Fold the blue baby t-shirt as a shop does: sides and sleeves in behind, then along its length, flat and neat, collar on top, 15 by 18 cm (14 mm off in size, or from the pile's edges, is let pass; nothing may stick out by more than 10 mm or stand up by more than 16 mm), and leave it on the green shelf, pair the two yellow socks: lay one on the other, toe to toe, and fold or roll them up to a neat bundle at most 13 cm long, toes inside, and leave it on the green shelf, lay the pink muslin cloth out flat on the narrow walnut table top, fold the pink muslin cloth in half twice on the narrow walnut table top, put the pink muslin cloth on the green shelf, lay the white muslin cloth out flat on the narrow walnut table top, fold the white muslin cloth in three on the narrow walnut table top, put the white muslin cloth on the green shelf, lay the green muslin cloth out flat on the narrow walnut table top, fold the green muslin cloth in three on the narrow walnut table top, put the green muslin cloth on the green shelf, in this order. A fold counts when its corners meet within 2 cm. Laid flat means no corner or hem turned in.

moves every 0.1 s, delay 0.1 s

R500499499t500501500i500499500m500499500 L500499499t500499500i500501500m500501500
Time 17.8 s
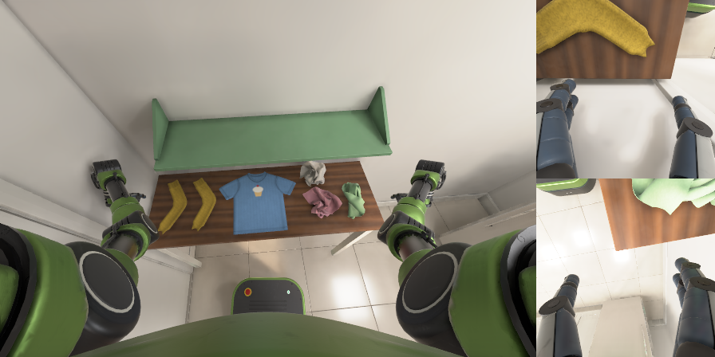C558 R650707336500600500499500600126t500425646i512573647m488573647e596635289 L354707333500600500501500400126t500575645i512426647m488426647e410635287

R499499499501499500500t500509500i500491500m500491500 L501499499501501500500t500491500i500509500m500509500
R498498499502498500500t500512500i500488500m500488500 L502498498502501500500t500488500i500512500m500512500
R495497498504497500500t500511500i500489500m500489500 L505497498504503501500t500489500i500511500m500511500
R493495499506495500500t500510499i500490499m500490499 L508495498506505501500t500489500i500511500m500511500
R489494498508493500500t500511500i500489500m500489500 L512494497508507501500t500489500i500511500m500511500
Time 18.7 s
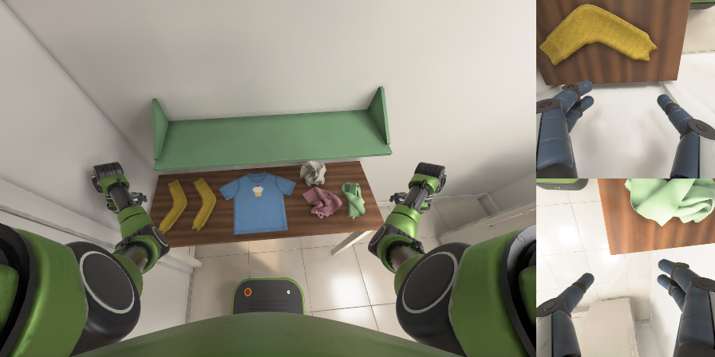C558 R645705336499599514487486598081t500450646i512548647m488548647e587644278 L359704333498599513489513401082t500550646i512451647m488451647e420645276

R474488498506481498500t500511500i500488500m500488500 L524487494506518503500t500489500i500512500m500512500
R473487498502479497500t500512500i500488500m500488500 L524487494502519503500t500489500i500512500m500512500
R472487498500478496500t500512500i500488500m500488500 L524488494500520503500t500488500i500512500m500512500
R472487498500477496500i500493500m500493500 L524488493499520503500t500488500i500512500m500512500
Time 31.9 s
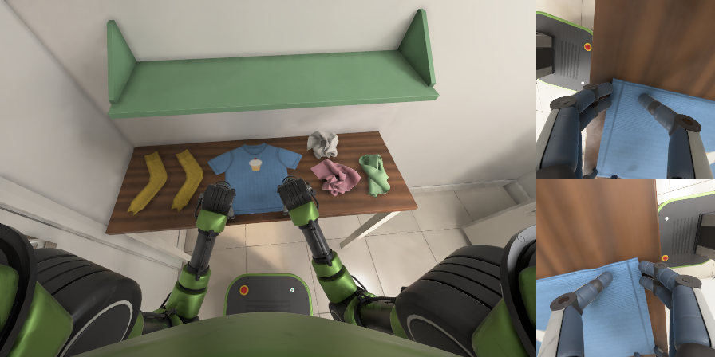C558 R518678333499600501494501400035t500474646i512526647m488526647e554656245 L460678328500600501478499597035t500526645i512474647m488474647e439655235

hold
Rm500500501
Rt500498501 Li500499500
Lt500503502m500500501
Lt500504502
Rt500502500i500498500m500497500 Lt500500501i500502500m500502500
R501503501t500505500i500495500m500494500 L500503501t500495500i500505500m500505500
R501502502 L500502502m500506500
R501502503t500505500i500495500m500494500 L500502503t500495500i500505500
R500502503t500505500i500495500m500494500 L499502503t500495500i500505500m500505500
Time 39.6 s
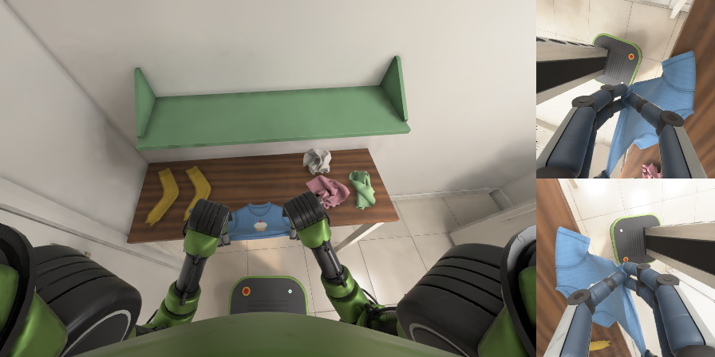C558 R521666297502597476494476403000t500492645i512506647m488503647e560655233 L462666292502597476478524595000t500508645i512494647m488495647e433653222

R500471500e500472500 L500471500e501472500
R500472499e500471500 L500472499e500471499
R500471499e500471500 L500471499e500471499
R501471499e500471500 L500471499e500471499
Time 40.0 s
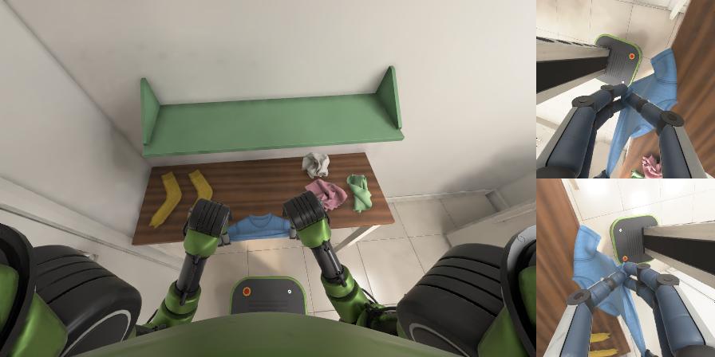C558 R522665301502597476495476403000t500492645i512506647m488503647e561653237 L463665296502597476478524595000t500508645i512494647m488495647e434650226

R501471499e500471500 L500471499e501471500
R501471499e500471500 L500471499e500471500
R500471499e500471500 L500471499e501471500
R500471499e500471500 L500471499e501471500
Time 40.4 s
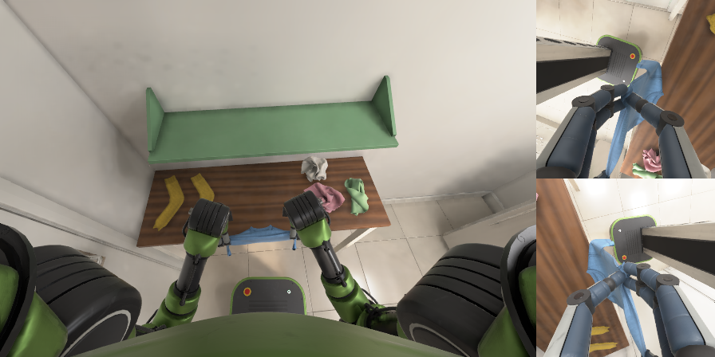C559 R524665298502597476494476403000t500492645i512506647m488503647e563653234 L465665293502597476478523595000t500508645i512494647m488495647e436651223

R500471499e500471500 L500471499e500471499
R500471499e500471500 L500471499e501471500
R501471499e500471500 L500471499e501471500
R501472499e500471500 L500472499e500471499
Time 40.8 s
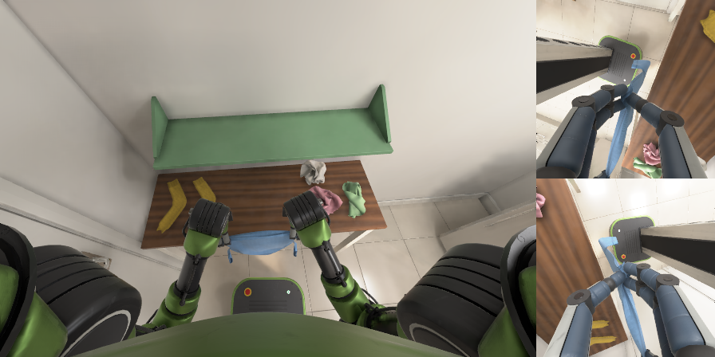C559 R527668296502597476494476403000t500492645i512506647m488503647e565657231 L468668291502597476478524595000t500508645i512494647m488495647e438655221

R501475499e501471498 L500475499e500471497
R500479499e502472497 L499479499e499471496
R500484499e502479497 L499484499e499478496
Re501487498 Le500486498
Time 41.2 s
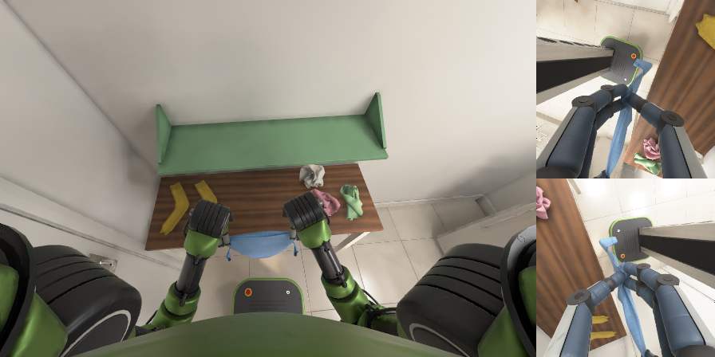C558 R526667299502597476494476403000t500492645i512506647m488503647e565653235 L467667295502597476478524595000t500508645i512494647m488495647e437651223

L500495499
hold
hold
hold
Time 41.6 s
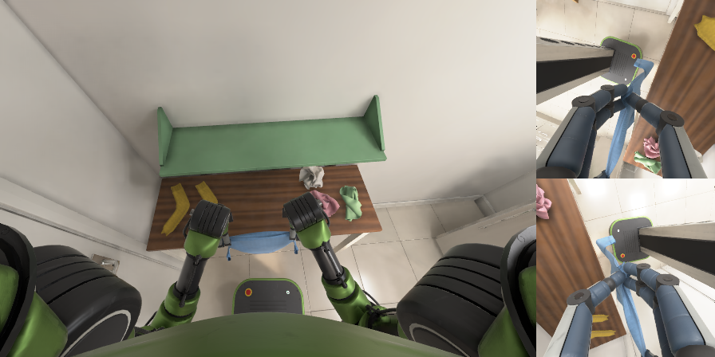C558 R523670301502597476494476403000t500492645i512506647m488503647e562656235 L463670296502597476478524595000t500508645i512494647m488495647e434653225

hold
R501501499 L500501499
R501505499e500506501 L500505499e501506500
R501511499e499512501 L500511499e501512500
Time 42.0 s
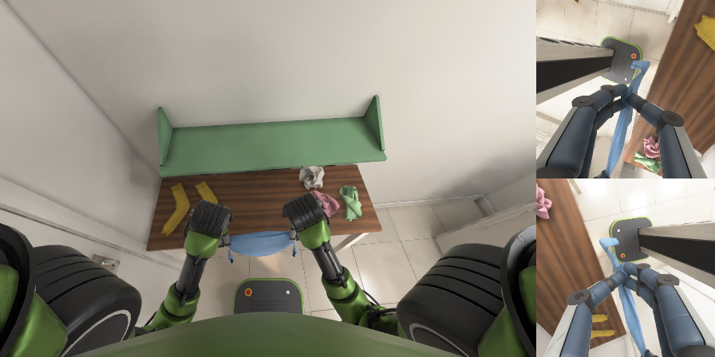C558 R523670301502597476494476403000t500492645i512506647m488503647e562656235 L464670296502597476478523595000t500508645i512494647m488495647e434653224

R500517499e499519501 L500517499e501519501
R500522500e499524501 L500522500e501524501
R500527500e500526500 L500527500e500526500
R500532499e501527498 L500532499e499527497
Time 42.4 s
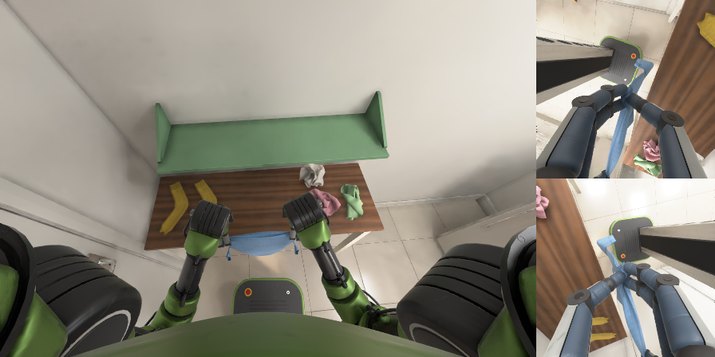C559 R523674299502597476494476403000t500492645i512506647m488503647e562659234 L464674295502597476479523595000t500508645i512494647m488495647e434657223

R501533499e502528497 L500533499e499527496
R501531499e501528498 L500531498e499528497
R501529499e500528500 L500529499e500528499
R500528499e500528500 L500528499e501528500
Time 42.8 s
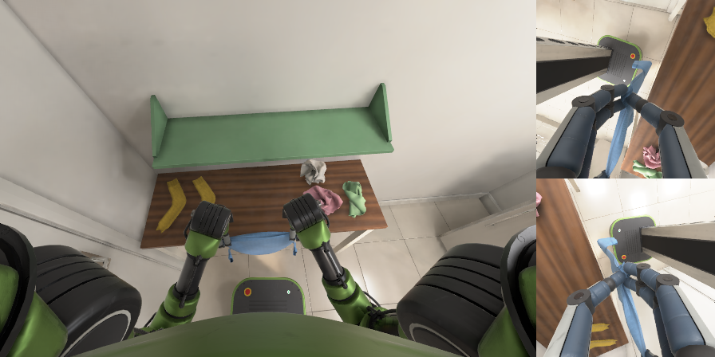C559 R527677296502597476494476403000t500492645i512506647m488503647e567661230 L468677291502597476478523595000t500508645i512494647m488495647e437659219

R500528499e500528500 L499528499e501528500
R500527499e500529501 L499527499e501529500
R500528499e500529500 L500528499e501529500
R501529499e500529500 L500529499e500529500
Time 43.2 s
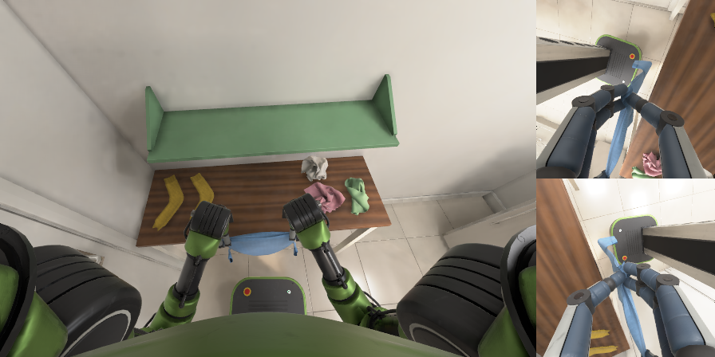C558 R524674300502597476495476403000t500492645i512506647m488503647e564658234 L465674295502597476478524595000t500508645i512494647m488495647e435656222

R501528499e500529500 L500528499e501529500
R501529499e500529500 L500529499e501529500
R500528499e499529501 L500527499e501529501
R500529500e500529500 L500529500e501529500
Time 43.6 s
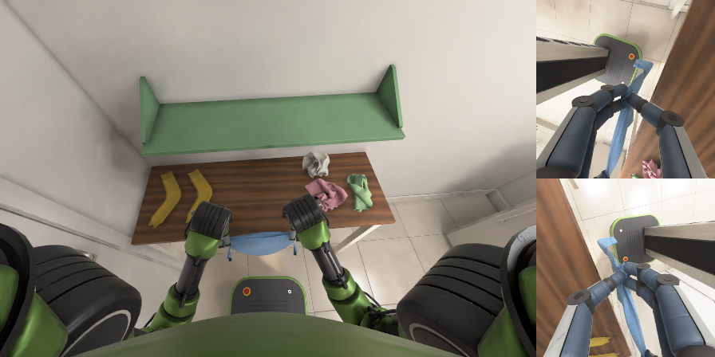C558 R524669304502597476494476403000t500492645i512506647m488503647e564651238 L465669299502597476478524595000t500508645i512494647m488495647e435649227

R500528500e499529501 L500528500e501529500
R500528500e500529500 L500529499e501529500
R501529499e500529500 L500529499e500529499
R501529499e500529500 L500529499e500529499
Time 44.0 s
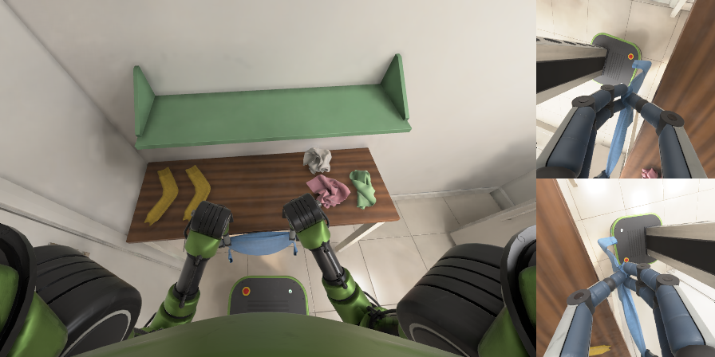C558 R521676297502597476494476403000t500492645i512506647m488503647e561659232 L462676293502597476478524595000t500508645i512494647m488495647e432656220

R501527499e500529500 L500527499e501529500
R500527499e499529501 L500526499e501529501
R500528499e500529501 L500527499e501529500
R500529499e500529500 L499529499e501529500
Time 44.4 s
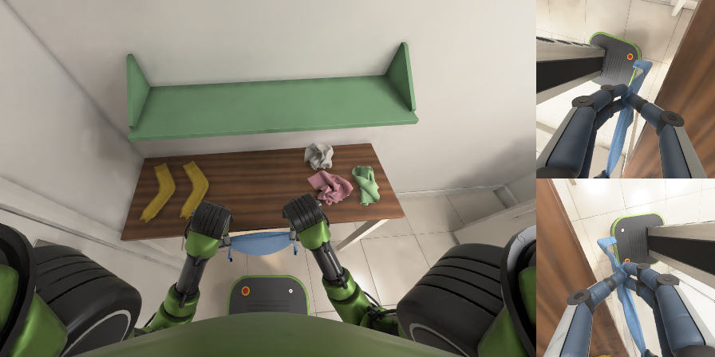C558 R522673299502597476494476403000t500492645i512506647m488503647e562656233 L463673294502597476478523595000t500508645i512494647m488495647e433654222

R500529499e500529500 L499529499e501529500
R501528500e500529500 L500529499e501529500
R501528500e500529500 L500528500e501529500
R501528500e500529500 L500528500e501529500
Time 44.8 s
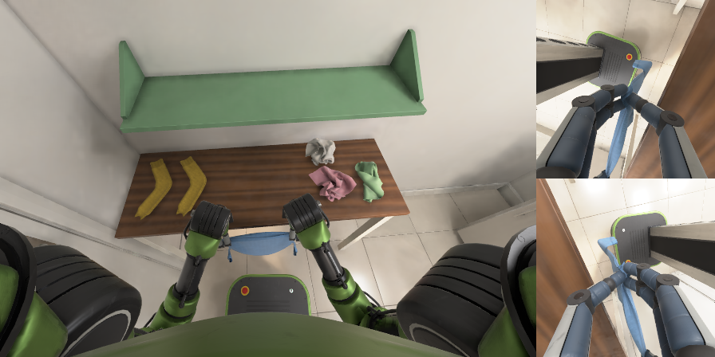C559 R529675296502597476494476403000t500492645i512506647m488503647e569659230 L470675291502597476478524595000t500508645i512494647m488495647e440656219

R500526499e499529501 L500526500e501529501
R500522499e498529503 L500522499e502530503
R500517499e498524504 L500517499e502525503
R500511499e498516503 L500511499e502517502
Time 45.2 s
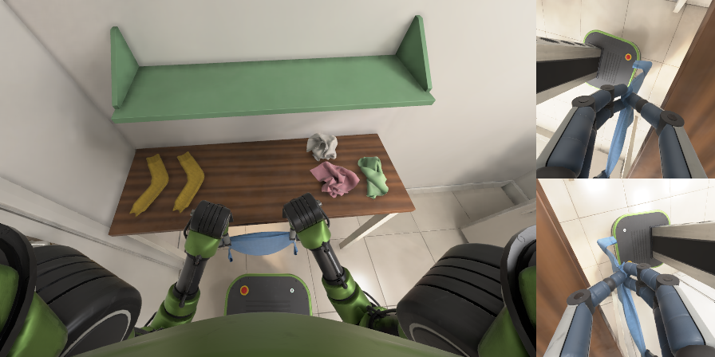C559 R521674296502597476494476403000t500492645i512506647m488503647e561660231 L462674291502597476478524595000t500508645i512494647m488495647e432657220

hold
hold
hold
R500501502 L499501502
R500501505 L499501504
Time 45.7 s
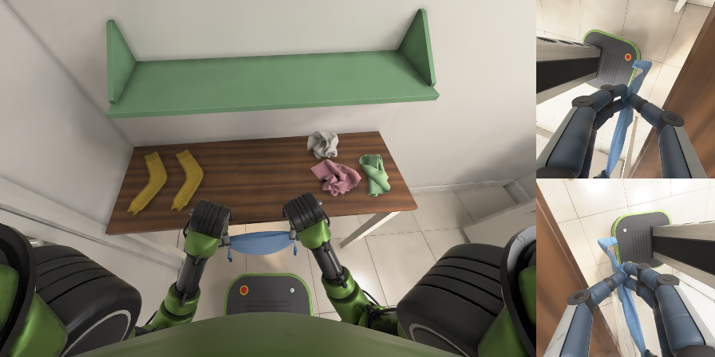C558 R521669301502597476494476403000t500492645i512506647m488503647e561655236 L462669296502597476478523595000t500508645i512494647m488495647e433653225

R500501509 L499500509
R500500513 L499500513
R500500518 L498500519
R499500523 L497501523
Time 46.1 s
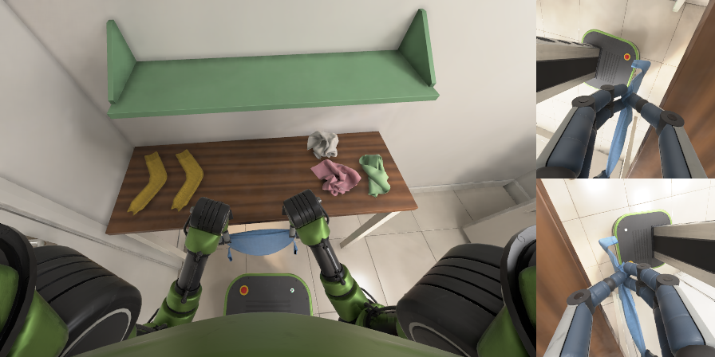C558 R521669304502597476494476403000t500492645i512506647m488503647e558656239 L462669299502597476478524595000t500508645i512494647m488495647e435654228

R499501528 L497501528
R498501532 L496501531
R498501534 L496500533
R498500534 L496500534
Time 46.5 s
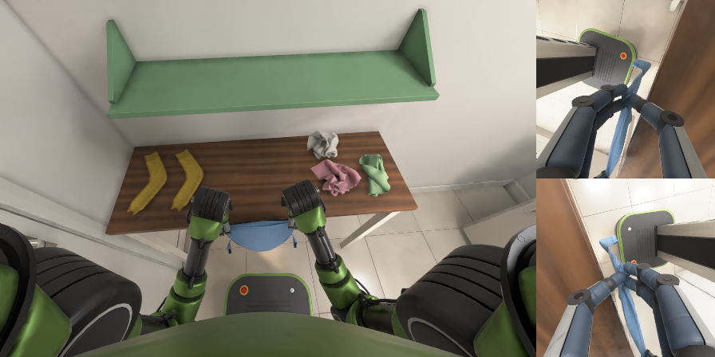C558 R520670313502597476494476403000t500492645i512506647m488503647e554656246 L461669308502597476478524595000t500508645i512494647m488495647e439655236

R498500534 L497500534
R498500534 L497500534
R498501534 L497501534
R498501534 L496501534
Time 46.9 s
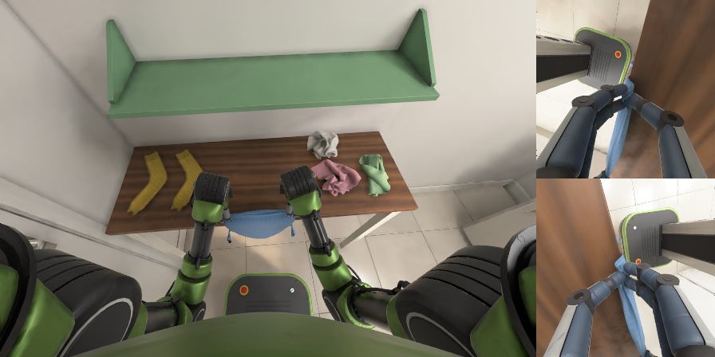C558 R520670324502597476494476403000t500492645i512506647m488503647e549655255 L460670319502597476478524595000t500508645i512494647m488495647e443656246

R498501534 L496501534
R498500534 L496500534
R498500534 L497500534
R498500534 L497500534500500500500
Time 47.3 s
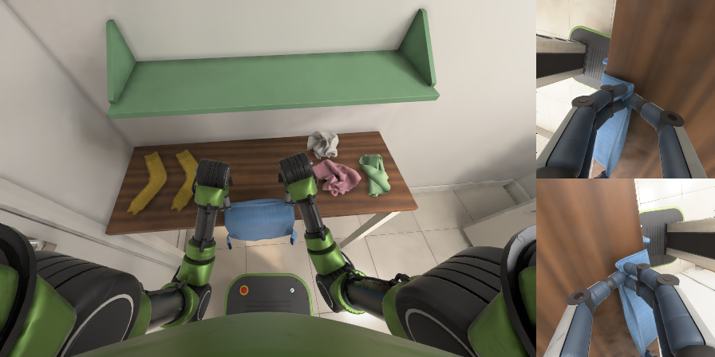C558 R519670335502597476494476403000t500492645i512506647m488503647e546654263 L459670330502597476478524595000t500508645i512494647m488495647e445655256

R498501534 L497501534
R498501534 L497501534
R498501534 L497501534
R498501534500500500500 L496501534
